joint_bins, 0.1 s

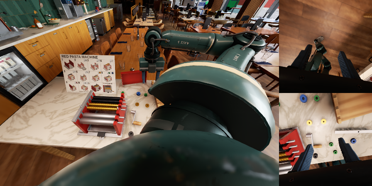R joints 75 107 -68 131 -81 95 -100, 256 -425 252, -3 0 -100, -82 -57 3, 59. L joints 103 105 -89 130 -83 103 -99, 262 422 261, 0 -1 -100, 82 -58 0, 61. Torso joints 490. Base. Head -55 46. Camera 76 -66 569, 40 -57 -72, -82 -57 0

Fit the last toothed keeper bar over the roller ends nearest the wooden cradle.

128 128 128 128 128 128 128 136 128 128 128 128 128 128 128 142 128 123 127 120 128 128
